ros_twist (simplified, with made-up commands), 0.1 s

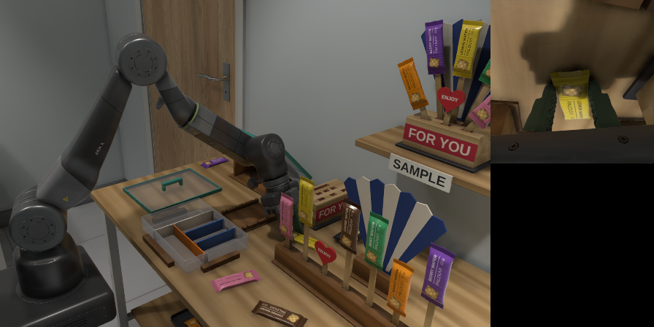R 588 -293 16, 11 -41 -90, 96 27 0, 35. Base. Camera -69 -975 628, 54 74 -41, 81 -59 1

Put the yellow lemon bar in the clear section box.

twist: {linear: {x: -0.013, y: 0.010, z: 0.122}, angular: {x: 0.00, y: 0.08, z: 0.09}}
gripper: {position: 0.033}
cmd_vel: {linear: {x: 0.000, y: 0.000}, angular: {z: 0.00}}
